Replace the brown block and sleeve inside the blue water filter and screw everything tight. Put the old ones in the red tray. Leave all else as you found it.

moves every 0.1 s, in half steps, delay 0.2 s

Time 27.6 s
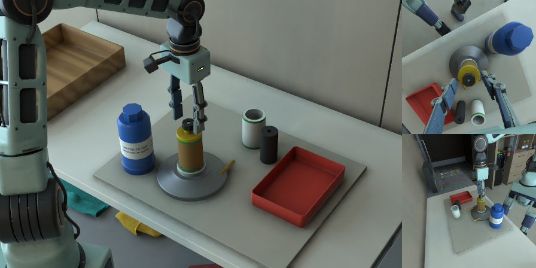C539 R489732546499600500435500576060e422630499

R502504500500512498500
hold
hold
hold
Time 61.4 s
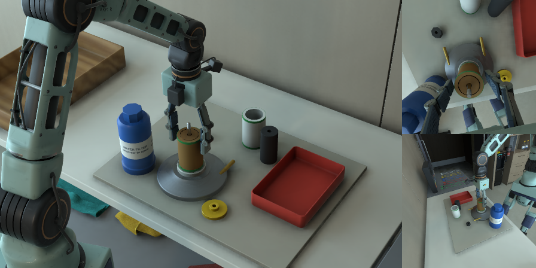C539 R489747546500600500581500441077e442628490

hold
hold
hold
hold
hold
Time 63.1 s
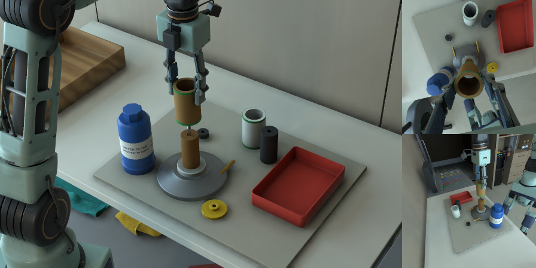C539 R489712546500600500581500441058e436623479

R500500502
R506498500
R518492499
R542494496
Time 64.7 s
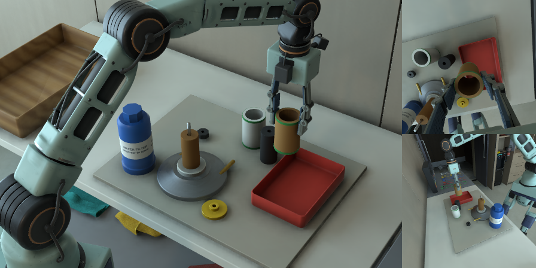C539 R549735539499600499581500441058e474650497

R534568499
R510566500
R500558500
R498548500
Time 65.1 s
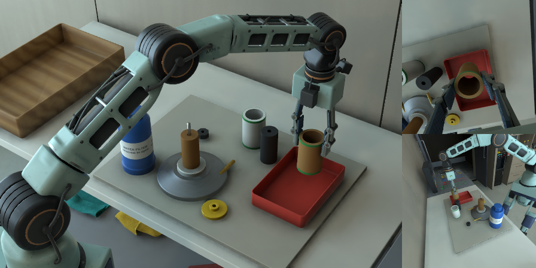C539 R558750539500600500581500441058e483661499

R500528502
R498512502
R498504500
hold
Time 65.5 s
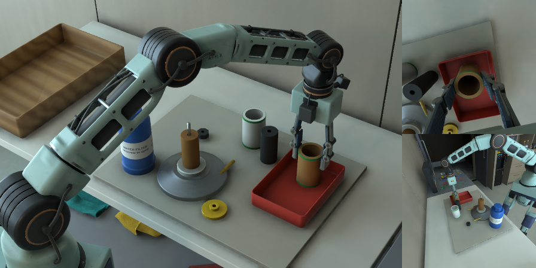C539 R558756539500600500581500441058e483663500

hold
R500500500
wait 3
R500500500500500500514
hold
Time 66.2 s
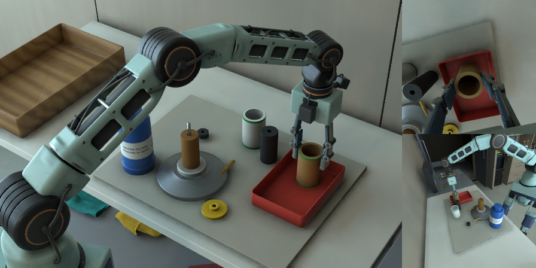C539 R558756539500600500581500441058e483662500

hold
hold
R500496500
R500480500
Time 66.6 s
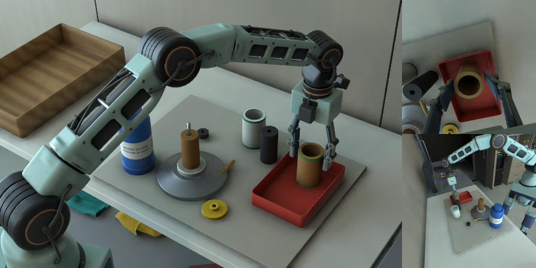C539 R558756539500600500581500441072e483662500

R500458500
R498438500
R492430500
R466434503
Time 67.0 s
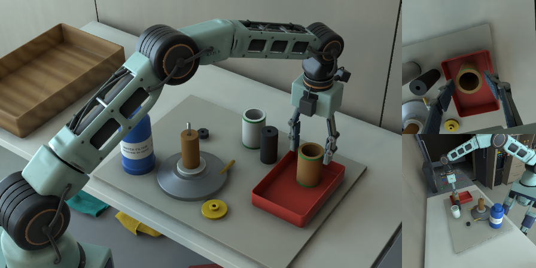C539 R558748539500600500581500441072e482660499

R438440508
R412444511
R396450510
R388458510
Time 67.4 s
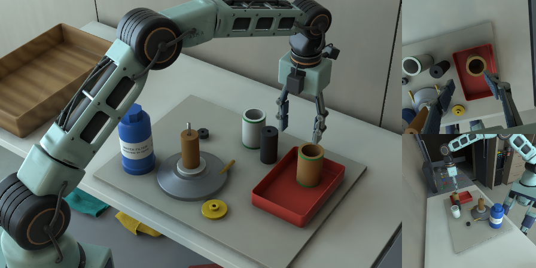C539 R546734540501600500581500441072e471647497

R390464510
R388468512
R384472511
R386478510
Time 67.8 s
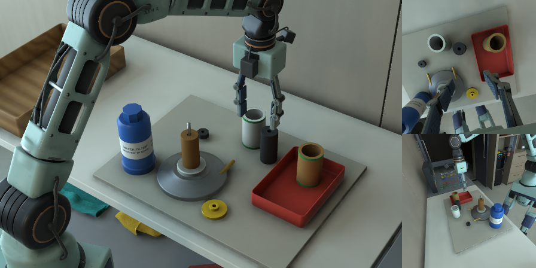C539 R524727542501600501581500441072e458636493

R384484513498500502500
R394496510
R412512509
R446530506
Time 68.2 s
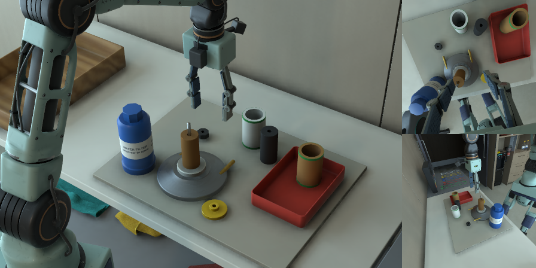C539 R496723545501600500581499441072e440625483

R478550503
R494578500
R498592500
R500578500
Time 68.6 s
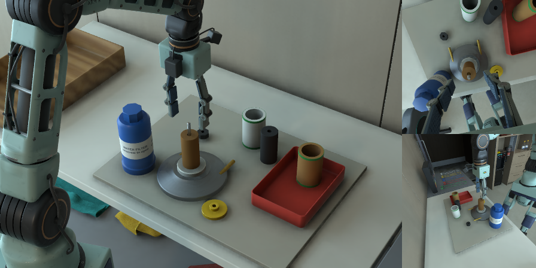C539 R489734546500600500581500441072e439625485

R500552500
R500524498
hold
hold
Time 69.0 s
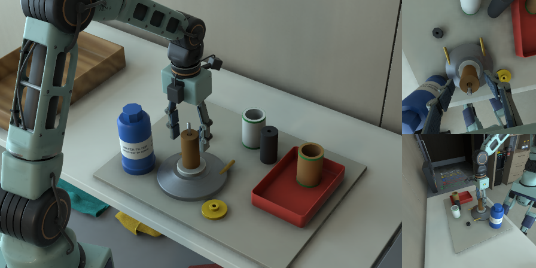C539 R489747546500600500581500441072e442628490

hold
R502500502500500500463
hold
R500500500
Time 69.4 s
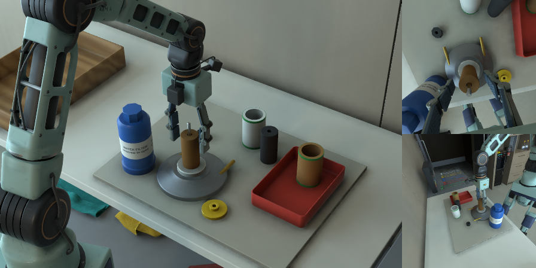C539 R489747546500600500581500441072e442628490

hold
hold
hold
R500494500
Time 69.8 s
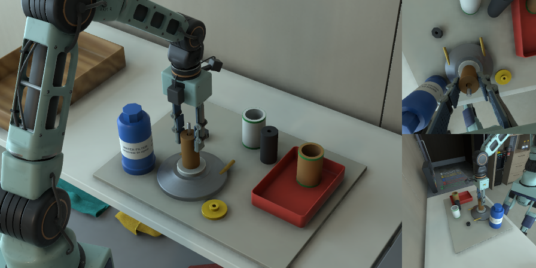C539 R489747546500600500581500441041e442628490

R500474500500500500494
R500450500
R500422500
R500402500
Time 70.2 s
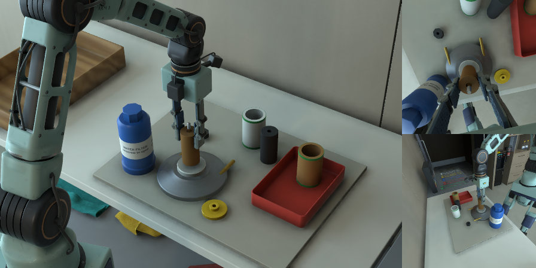C539 R489741546500600500581500441041e440627488

R500396500
R500400502
R500420502
R500444500
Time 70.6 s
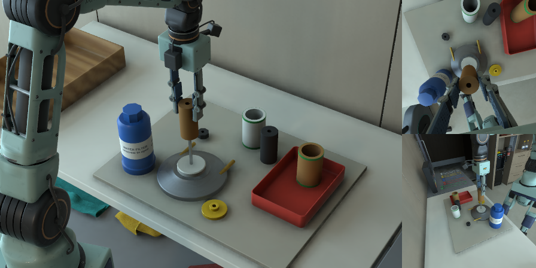C539 R489722546500600500581500441041e437624482

R500470500
hold
hold
hold
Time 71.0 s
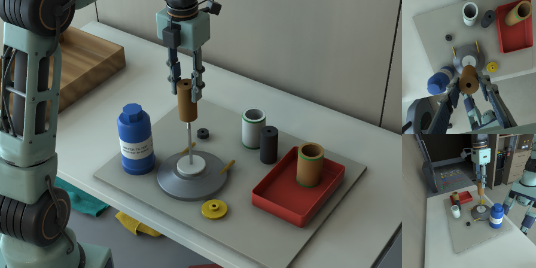C539 R489711546500600500581500441041e436623479

hold
R514494493
R531492485
R561506472
R585524461
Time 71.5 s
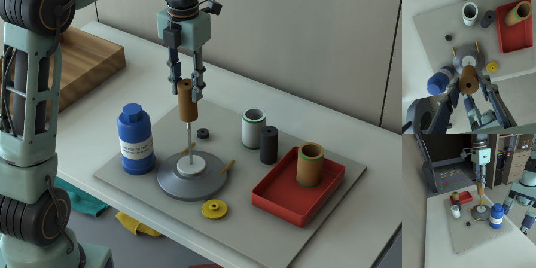C539 R491711545500600500581500441041e437623479

R598538454
R600546452
R596552452
R594554454
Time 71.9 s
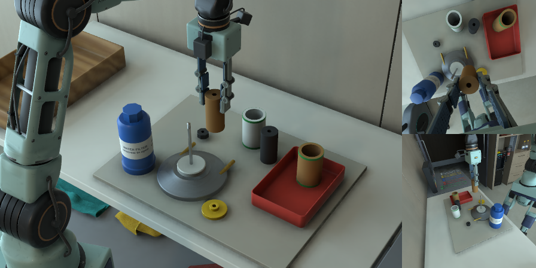C539 R509717536499600500581500441041e446626483

R594560454
R590564456502500498500
R582570459
R571572465
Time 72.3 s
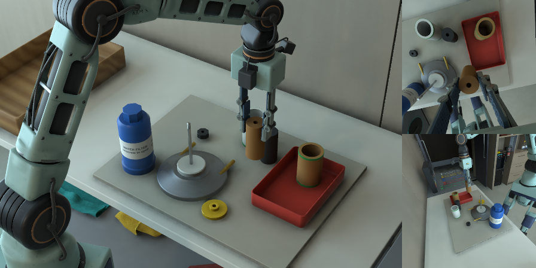C539 R530730526499600500581500441041e459633487

R543572480
R518574491
R504566498
R498556500
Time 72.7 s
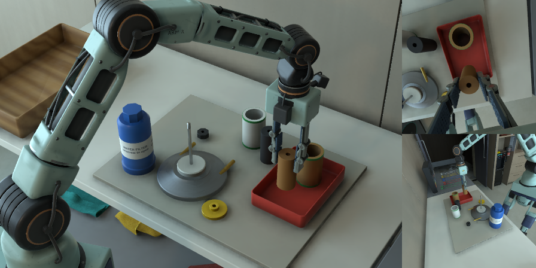C539 R543746519499600500581500441041e470641489

R498536502
R498516500
R500504500
hold
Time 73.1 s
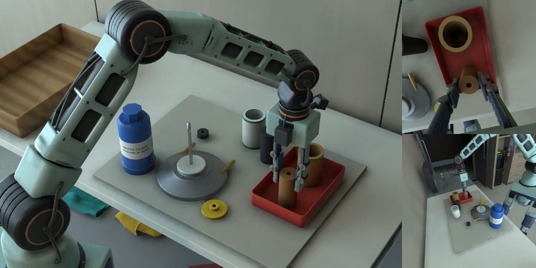C539 R544756519500600500581500441041e472644491

hold
R500500500
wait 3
R500500500500500500523
hold
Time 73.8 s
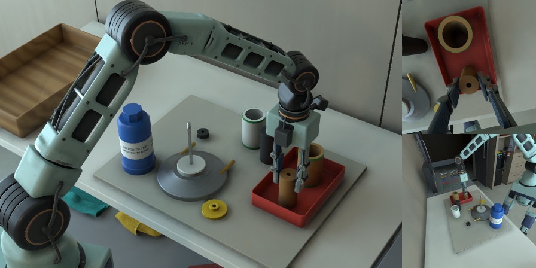C539 R544756519500600500581500441041e472644491

hold
hold
hold
hold
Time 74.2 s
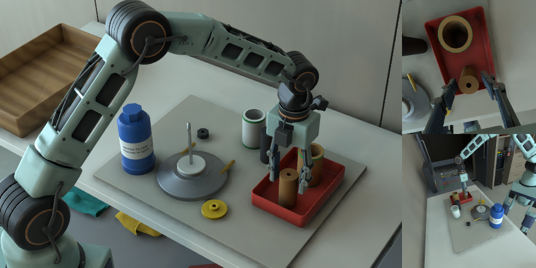C539 R544756519500600500581500441064e472644491

hold
R500484500
R500462500
R500442502500498500500
R498432504500494500500
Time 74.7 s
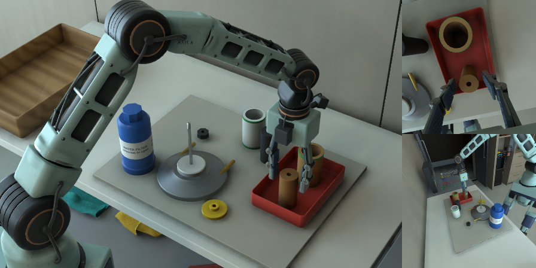C539 R544754519500600500581500441064e472643491

R495442528500488500500
R488462559500484502500
R483486589498484502500
R480502607498482500500
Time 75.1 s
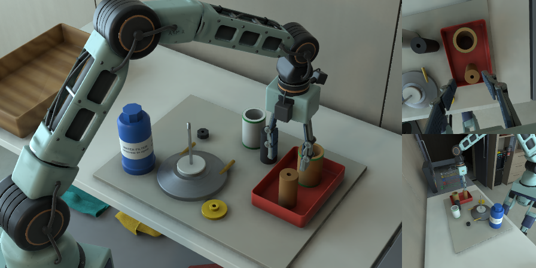C539 R542740526500600501586500448064e468640490

R478514615500482500500
R480520613502484500500
R484520591502486500500
R487516565502490500500
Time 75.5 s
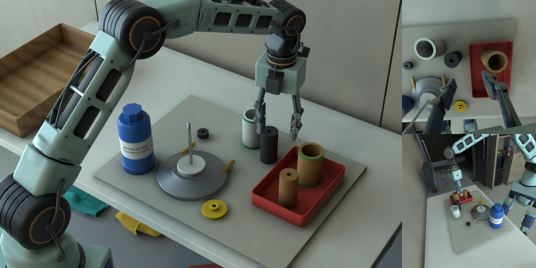C539 R538742550500600500592500460064e470649501

R495508532
R498502512502498500500
hold
hold
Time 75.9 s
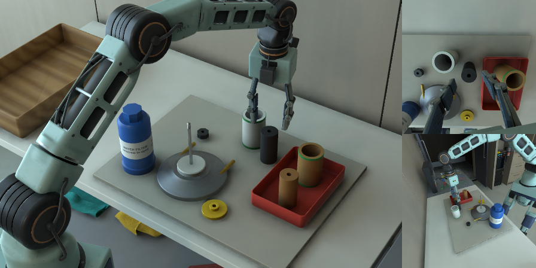C539 R536744559500600500593500464064e470653505

R500526500
R500552500
R502562500
R502556500
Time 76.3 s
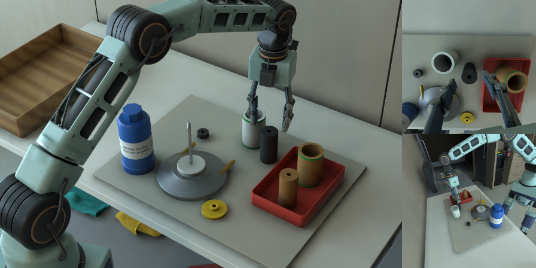C539 R536749559500600500593500465064e471655506

R500536500
hold
hold
hold
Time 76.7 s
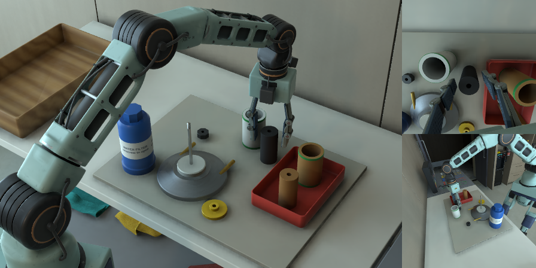C539 R536757559500600500593500465064e473657507

hold
R500500500500500500471
hold
hold
hold
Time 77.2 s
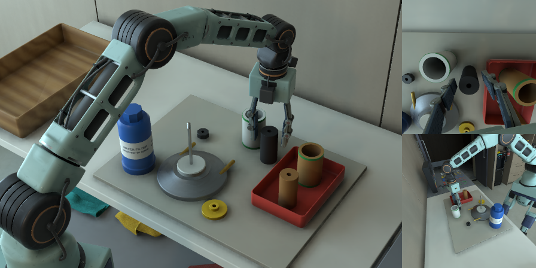C539 R536757559500600500593500465053e472657507

hold
hold
R500488500
R500468500
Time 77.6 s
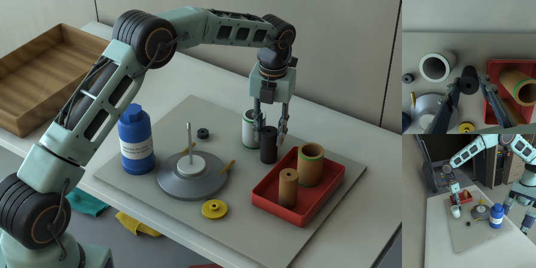C539 R536757559500600500593500465040e472657507

R498442500
R496422498
R480412495
R455408488498500500500
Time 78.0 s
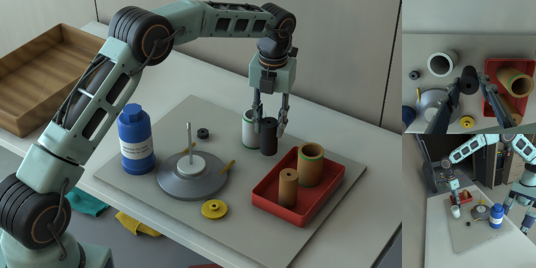C539 R536746559500600501593500464040e470653505

R433410483
R419416477
R413426475
R411432473
